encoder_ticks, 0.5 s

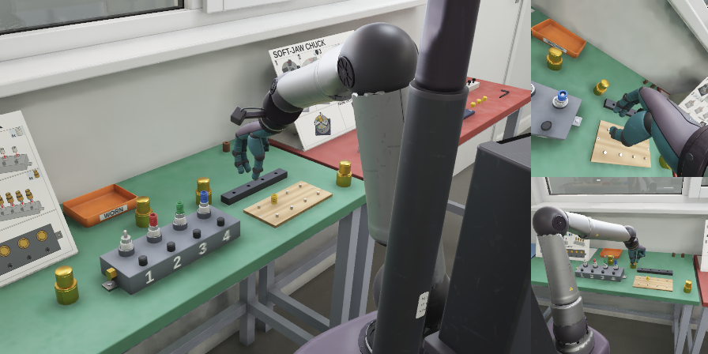R joints -39 15 -49 104 33 33 -32, 555 2 116, 0 1 -100, 100 7 0, 27, tips 15 26 124, 24 68 126, 6 68 126, -10 40 66, -21 39 60. Torso joints 469. Base. Camera -397 541 644, 77 -47 -44, -51 -86 2
1607,2216,1490,3232,2425,2419,1683,27,15,26,124,24,68,126,6,68,126,-10,40,66,-21,39,60,469,0,0,2048

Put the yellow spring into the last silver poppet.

1841,2300,1600,3221,2634,2424,1399,26,15,26,124,24,68,126,6,68,126,-10,40,66,-21,39,60,469,0,0,2048
